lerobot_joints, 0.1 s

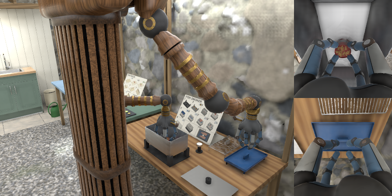R joints 61 38 -75 66 37 -79 53, 655 -476 128, 0 0 -100, 63 -77 0, 39, tips 0 -30 179, 29 0 178, 0 29 178, -29 0 179. L joints -72 -8 24 99 4 -92 87, 367 -39 110, -1 0 -100, -78 -63 1, 48, tips 0 33 178, 34 0 178, 0 -35 177, -34 0 178. Torso joints 712. Base. Camera -583 -957 862, 62 72 -32, 75 -66 -4
{"right_j1.pos": 60.9, "right_j2.pos": 37.6, "right_j3.pos": -75.0, "right_j4.pos": 65.5, "right_j5.pos": 36.9, "right_j6.pos": -79.3, "right_j7.pos": 53.3, "right_grip.pos": 20, "right_thumb_x.pos": 0.0, "right_thumb_y.pos": -29.6, "right_thumb_z.pos": 179.1, "right_index_x.pos": 29.2, "right_index_y.pos": -0.4, "right_index_z.pos": 178.5, "right_middle_x.pos": 0.3, "right_middle_y.pos": 29.1, "right_middle_z.pos": 178.4, "right_ring_x.pos": -29.4, "right_ring_y.pos": -0.1, "right_ring_z.pos": 178.9, "left_j1.pos": -72.4, "left_j2.pos": -8.2, "left_j3.pos": 24.4, "left_j4.pos": 99.3, "left_j5.pos": 3.7, "left_j6.pos": -91.7, "left_j7.pos": 87.2, "left_grip.pos": 25, "left_thumb_x.pos": 0.0, "left_thumb_y.pos": 32.9, "left_thumb_z.pos": 177.6, "left_index_x.pos": 33.6, "left_index_y.pos": -0.4, "left_index_z.pos": 177.5, "left_middle_x.pos": -0.2, "left_middle_y.pos": -34.8, "left_middle_z.pos": 177.4, "left_ring_x.pos": -34.2, "left_ring_y.pos": -0.2, "left_ring_z.pos": 177.6, "t1.pos": 712.4, "forward.pos": 0.0, "left.pos": 0.0, "turn_left.pos": 0.0}

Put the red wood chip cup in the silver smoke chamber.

{"right_j1.pos": 60.9, "right_j2.pos": 37.6, "right_j3.pos": -75.0, "right_j4.pos": 65.5, "right_j5.pos": 36.9, "right_j6.pos": -79.3, "right_j7.pos": 53.3, "right_grip.pos": 20, "right_thumb_x.pos": 0.0, "right_thumb_y.pos": -29.8, "right_thumb_z.pos": 179.2, "right_index_x.pos": 29.6, "right_index_y.pos": -0.4, "right_index_z.pos": 178.6, "right_middle_x.pos": 0.3, "right_middle_y.pos": 29.4, "right_middle_z.pos": 178.5, "right_ring_x.pos": -29.8, "right_ring_y.pos": -0.1, "right_ring_z.pos": 179.1, "left_j1.pos": -72.3, "left_j2.pos": -8.1, "left_j3.pos": 24.4, "left_j4.pos": 98.9, "left_j5.pos": 3.6, "left_j6.pos": -91.3, "left_j7.pos": 87.1, "left_grip.pos": 17, "left_thumb_x.pos": 0.0, "left_thumb_y.pos": 3.6, "left_thumb_z.pos": 161.1, "left_index_x.pos": -7.4, "left_index_y.pos": 1.2, "left_index_z.pos": 150.6, "left_middle_x.pos": -0.2, "left_middle_y.pos": 6.2, "left_middle_z.pos": 152.1, "left_ring_x.pos": 7.7, "left_ring_y.pos": 0.1, "left_ring_z.pos": 151.3, "t1.pos": 712.5, "forward.pos": 0.0, "left.pos": 0.0, "turn_left.pos": 0.0}
